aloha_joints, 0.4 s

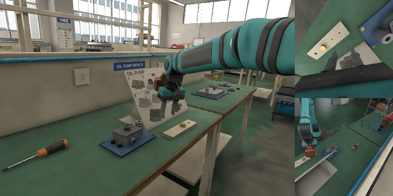R joints 41 11 91 2 68 -7, 632 -484 97, 14 -9 -99, 57 82 1, 42. Camera 289 212 390, 53 -80 -28, -83 -56 4
[0.710, 0.200, 1.587, 0.027, 1.183, -0.114, 0.38]

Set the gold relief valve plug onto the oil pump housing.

[0.810, 0.289, 1.506, 0.002, 1.332, -0.151, 0.38]
